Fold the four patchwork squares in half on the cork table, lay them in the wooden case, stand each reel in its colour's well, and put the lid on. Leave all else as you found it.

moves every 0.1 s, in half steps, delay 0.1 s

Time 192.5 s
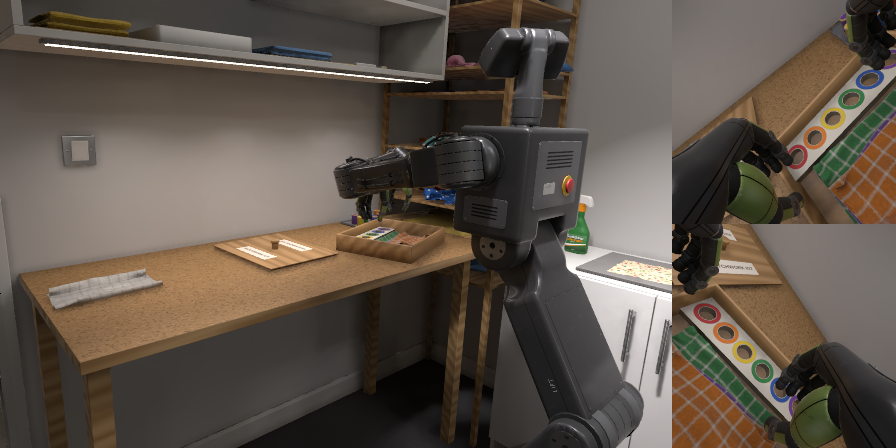C512 R560579680500600500404500528031t515524624i521570625m504570625r488570622l472572609e640561636 L537579640500600500572500430031t515476624i521430626m504430626r487430622l472428609e515538555

B500540499
L502496497 B501545499
B501550500
B501554500
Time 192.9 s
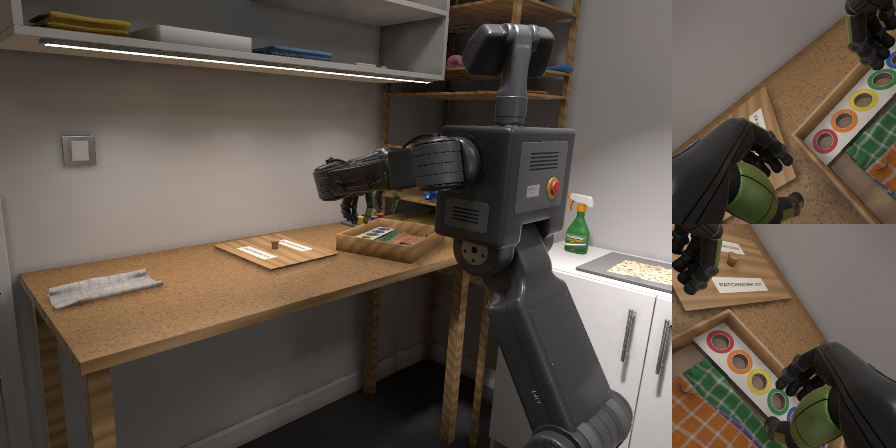C512 R548579669500600500404500529031t515524624i521570625m504570625r488570622l472572609e627561624 L524579629500600500572500430031t515476624i521430626m504430626r487430622l472428609e502538544

B501557500
B501560500
B501563500
B501566499
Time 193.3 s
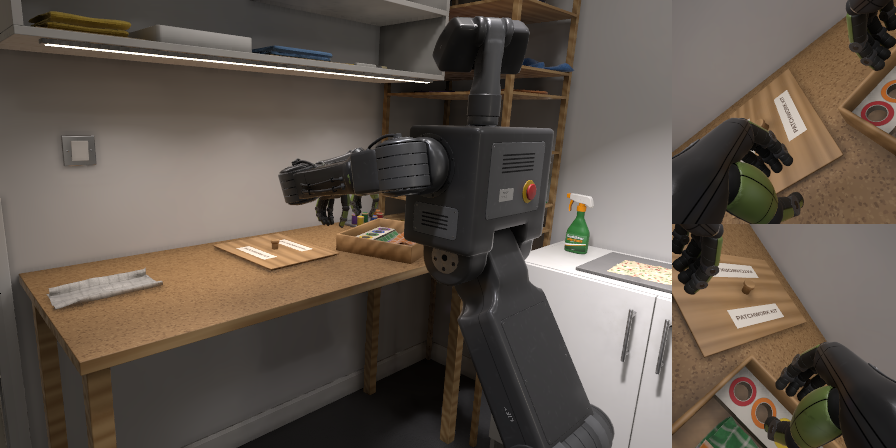C512 R528579653500600500404500529031t515524624i521570625m504570625r488570622l472572609e607561608 L504579613500600500572500430031t515476624i521430626m504430626r487430622l472428609e483538528

B501568499
B501569500
B501571500
B501571500
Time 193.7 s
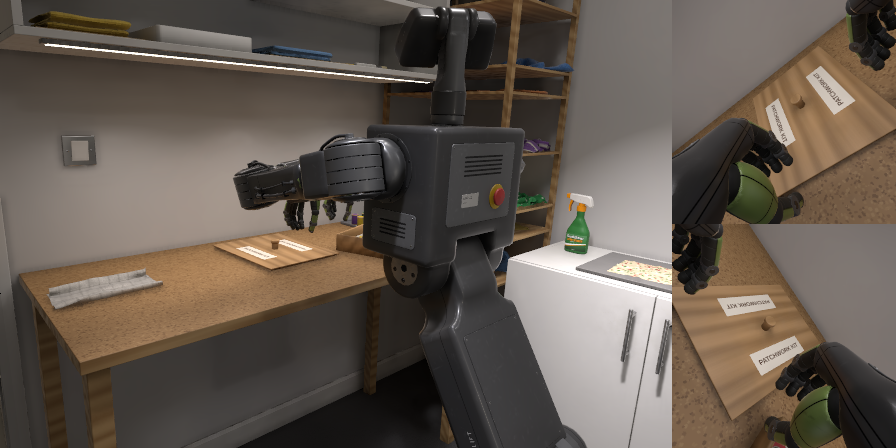C512 R505579634500600500404500529031t515524624i521570625m504570625r488570622l472572609e585561589 L481579594500600500571500430031t515476624i521430626m504430626r487430622l472428609e460538509

B501571500
B501572500
B501570499
B501569499
